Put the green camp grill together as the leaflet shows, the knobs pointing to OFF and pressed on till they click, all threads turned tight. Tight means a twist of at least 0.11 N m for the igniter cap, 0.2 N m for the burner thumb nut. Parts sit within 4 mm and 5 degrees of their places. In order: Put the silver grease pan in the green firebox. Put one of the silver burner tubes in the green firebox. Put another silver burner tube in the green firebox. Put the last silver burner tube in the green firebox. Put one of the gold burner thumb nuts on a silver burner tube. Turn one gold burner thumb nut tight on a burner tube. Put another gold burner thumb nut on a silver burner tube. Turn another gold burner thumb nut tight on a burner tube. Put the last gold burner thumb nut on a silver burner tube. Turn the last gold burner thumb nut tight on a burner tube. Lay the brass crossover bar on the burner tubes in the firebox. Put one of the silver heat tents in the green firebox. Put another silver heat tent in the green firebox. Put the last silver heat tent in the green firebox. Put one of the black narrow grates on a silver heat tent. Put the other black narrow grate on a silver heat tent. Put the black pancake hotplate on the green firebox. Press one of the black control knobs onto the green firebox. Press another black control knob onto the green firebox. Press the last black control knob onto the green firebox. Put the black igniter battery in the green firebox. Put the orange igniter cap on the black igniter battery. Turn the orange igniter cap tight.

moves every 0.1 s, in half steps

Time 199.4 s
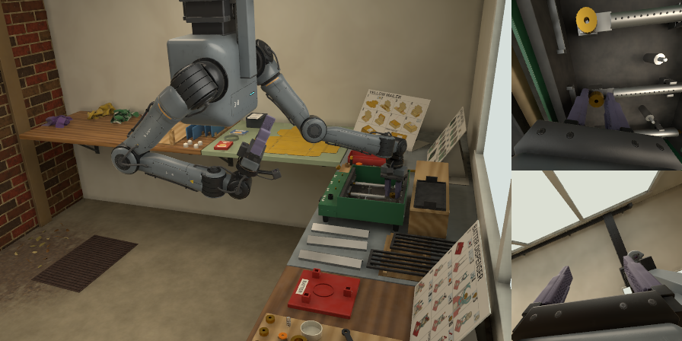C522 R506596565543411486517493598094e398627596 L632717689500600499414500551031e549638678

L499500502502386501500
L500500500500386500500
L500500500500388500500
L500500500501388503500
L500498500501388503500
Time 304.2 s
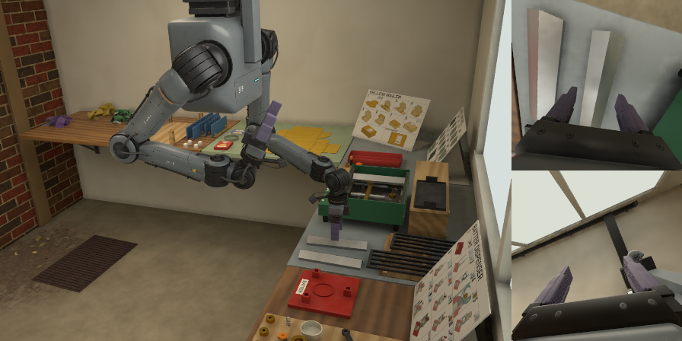C522 R511583553543411486517493598094e402613583 L566724628500600500529500596070e499641683

L503520499
L504540500500498500500
L504544500
L502540501
L502522501
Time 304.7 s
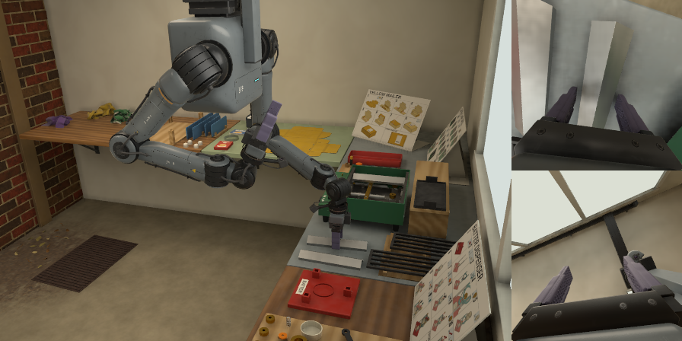C522 R511583553543411486517493598094e402613583 L566734628500600500528500596070e503641681

L500506500
hold
hold
L500500500500500500476
hold
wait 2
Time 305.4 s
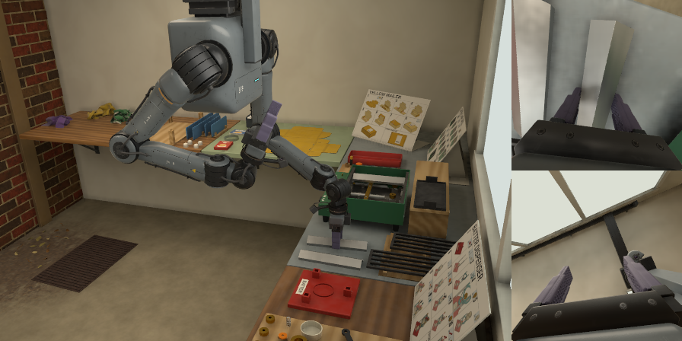C522 R511583553543411486517493598094e402613583 L566734628500600500528500596056e503641681

hold
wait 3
L500476500
L500448500
L500424500
L502406501
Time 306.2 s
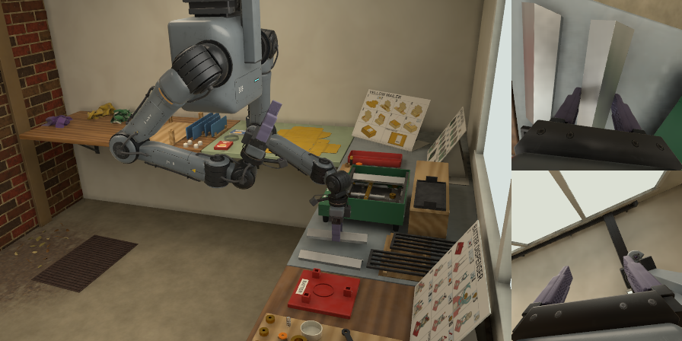C522 R511583553543411486516493598094e402613583 L566724628500600500528500596055e499641682

L504398506
L510400516
L526418537500502500500
L545440559
L557466574500502500500
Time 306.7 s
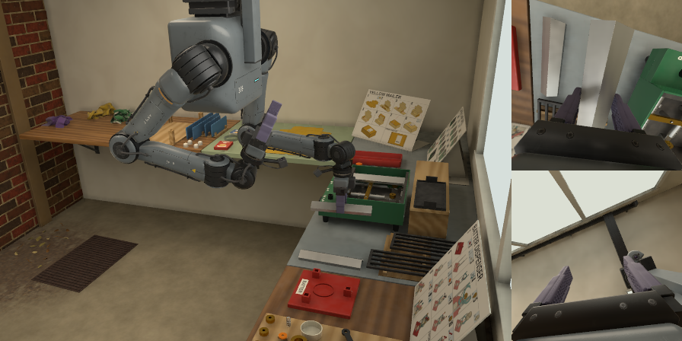C522 R511583553543411486516493598094e402613583 L571701634500600499529501596055e492641678

L564486580
L562498583502502501500
L564498584503504499500
L564498584
L564498584500502500500
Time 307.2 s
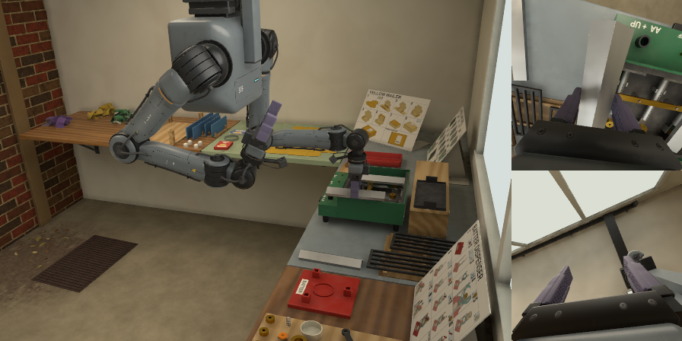C522 R511583553543411486516493598094e402613583 L590698659500600500531500595055e501641673

L562498583500502500500
L564496584501502498500
L563496586501502498500
L564498584500502500500
L563500581500502500500
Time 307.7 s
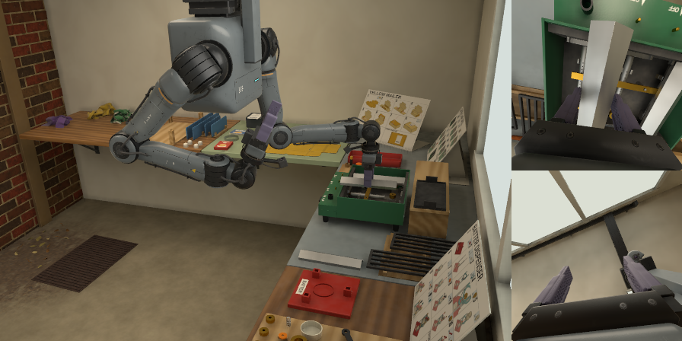C522 R511583553543411486517493598094e402613583 L607698683500600499533501594055e518640675

L556502576501502498500
L537516551
L517530524
L504526506
L502514501
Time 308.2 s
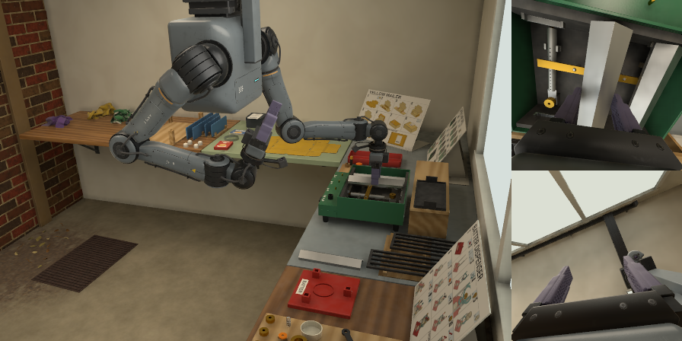C522 R511583553543411486516493598094e402613583 L616703695500600499534501594055e528637681

hold
hold
hold
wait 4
L500502500
L500506500
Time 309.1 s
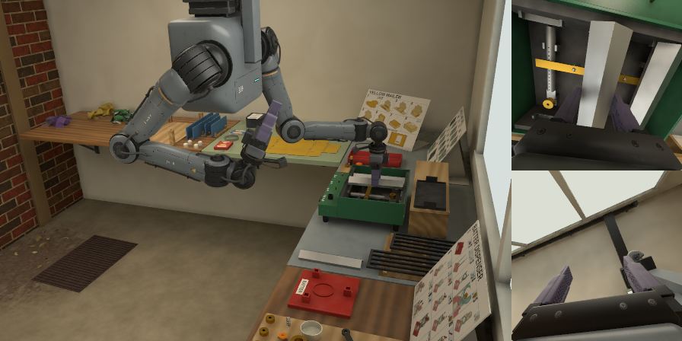C522 R511583553543411486517493598094e402613583 L616703695501600499534500594055e528637682

L499508502
L499508502
L502508501
L503508499
L500508500
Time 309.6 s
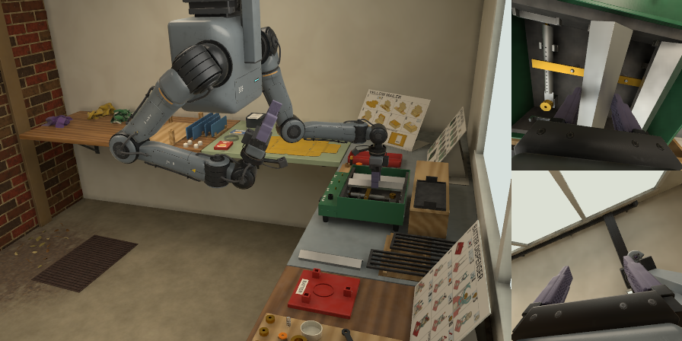C522 R511583553543411486517493598094e402613583 L616706695501600499534500594055e528637683

L500508500
L500508500
L502508501
L500506500
L500502500
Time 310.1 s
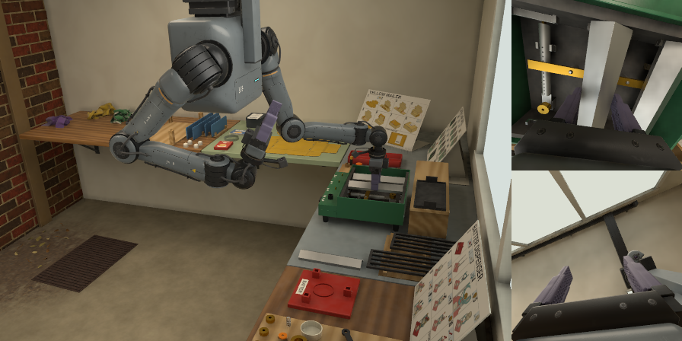C522 R511583553543411486517493598094e402613583 L616708695501600499534500594055e529637683

hold
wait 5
L500502500502500501500
L500506500
L500510500
L500512500
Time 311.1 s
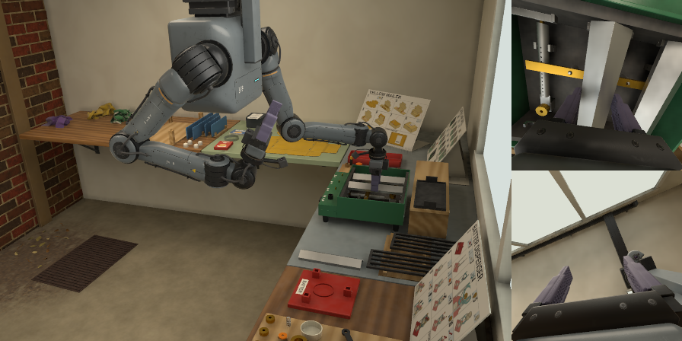C522 R511583553543411486517493598094e402613583 L616709695500600500534500594055e529637684

L500510500
L500510500
L500510500
L500500500
hold
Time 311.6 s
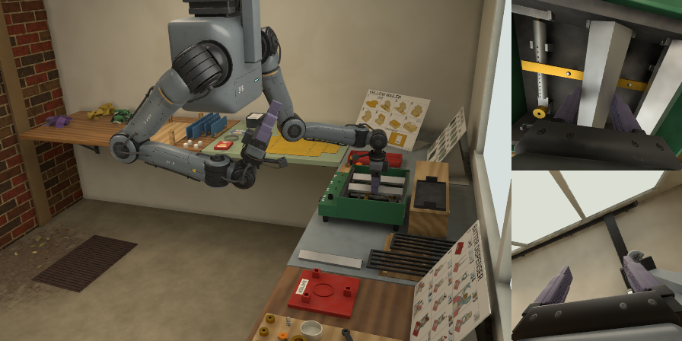C522 R511583553543411486517493598094e402613583 L616711695500600500534500594055e529637684

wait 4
L500500500500500500511
L502500501
hold
hold
hold
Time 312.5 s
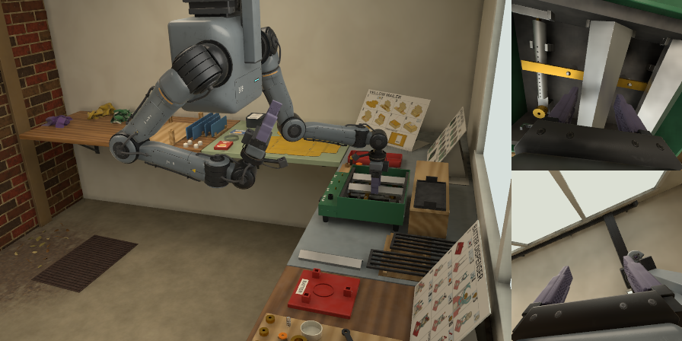C522 R511583553543411486517493598094e402613583 L616712695500600500534500594066e529636684

hold
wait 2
L500476500
L497450496500500500504
L489432481
L475428464
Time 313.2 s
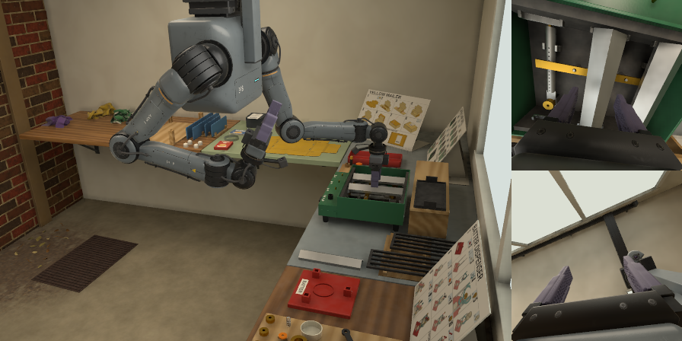C522 R511583553543411486517493598094e402613583 L615702693501600500534500594066e527638681

L460452441500502500500
L449484422
L441504411
L441508411
L442510412
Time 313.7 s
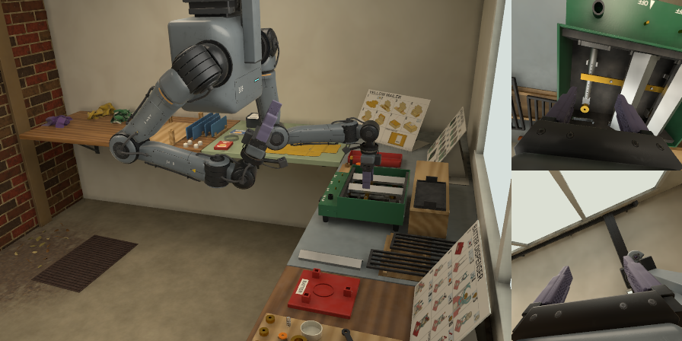C522 R511583553542411486517493598094e402613583 L602696673501600500535499594070e512641673

L442510412499502502500
L442510412
L444510413
L444510413
L444508413
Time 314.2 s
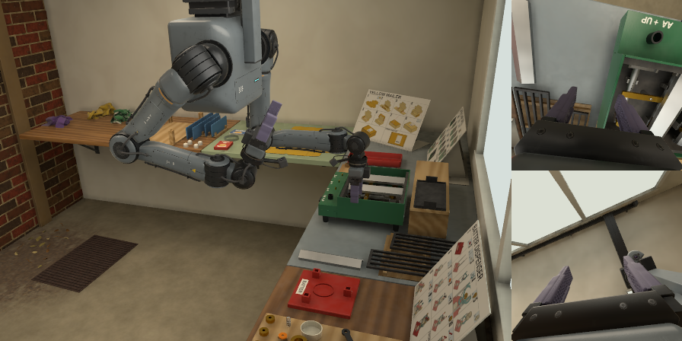C522 R511583553542411486517493598094e402613583 L586699648500600500536499593070e500641674

L442508412500502500500
L443508415
L443510415
L444510413
L444508413497502501500
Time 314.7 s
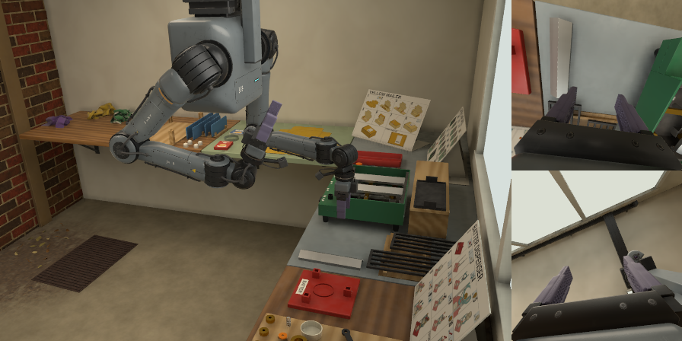C522 R511583553543411486517493598094e402613583 L570701624501600501537499593070e498641679

L444510413
L444526418
L452544426
L467568449
L482582469
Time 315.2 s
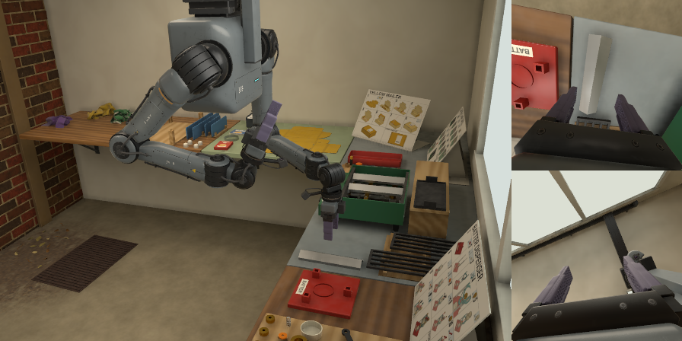C522 R511583553543411486517493598094e402613583 L556712603500600500537500593070e504641676

L493572488
L499552497
L499530502
L500514500
hold
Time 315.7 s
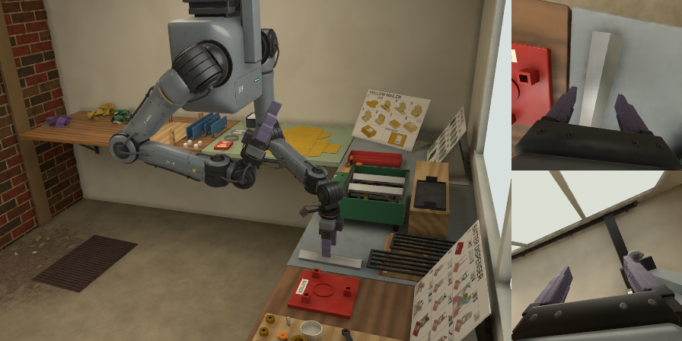C522 R511583553543411486517493598094e402613583 L555724602500600500537500593070e506641673

hold
hold
hold
hold
L504520502
L506540501
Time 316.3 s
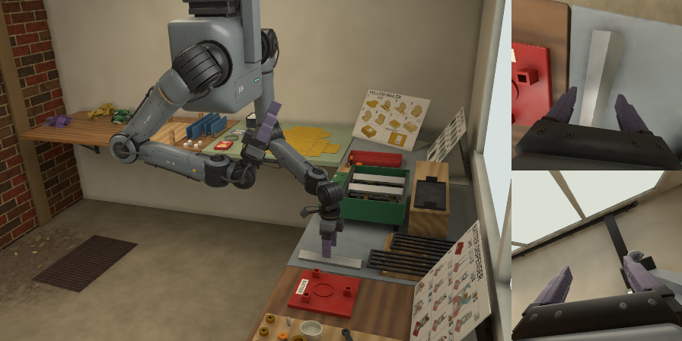C522 R511583553543411486517493598094e402613583 L556726602500600500537500593070e507641672

L504544500
L503538499
L500522500
hold
hold
